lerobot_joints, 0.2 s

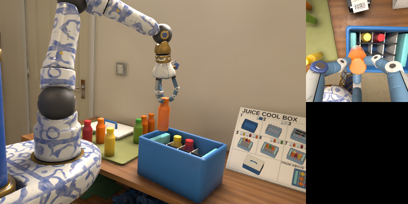R joints -45 16 -82 110 24 60 80, 439 -168 317, 19 -2 -98, -58 -81 -10, 27, tips 0 -20 145, 20 12 146, -18 11 146. Torso joints 584. Base. Camera -398 -619 493, 84 51 -20, 53 -85 6
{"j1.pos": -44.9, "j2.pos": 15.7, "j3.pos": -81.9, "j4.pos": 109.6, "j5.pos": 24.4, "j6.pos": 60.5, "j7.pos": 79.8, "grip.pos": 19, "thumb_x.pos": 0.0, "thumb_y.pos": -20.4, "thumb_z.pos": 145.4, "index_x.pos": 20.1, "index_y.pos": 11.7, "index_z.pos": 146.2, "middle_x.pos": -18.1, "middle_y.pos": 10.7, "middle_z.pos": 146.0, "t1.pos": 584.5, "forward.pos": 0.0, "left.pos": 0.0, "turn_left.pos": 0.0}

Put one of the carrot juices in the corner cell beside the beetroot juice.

{"j1.pos": -26.4, "j2.pos": 21.7, "j3.pos": -72.5, "j4.pos": 102.9, "j5.pos": 30.8, "j6.pos": 63.7, "j7.pos": 70.6, "grip.pos": 9, "thumb_x.pos": 0.0, "thumb_y.pos": 3.9, "thumb_z.pos": 131.5, "index_x.pos": -12.9, "index_y.pos": -7.6, "index_z.pos": 122.6, "middle_x.pos": 14.2, "middle_y.pos": -7.4, "middle_z.pos": 123.3, "t1.pos": 584.6, "forward.pos": 0.1, "left.pos": 0.0, "turn_left.pos": 0.0}
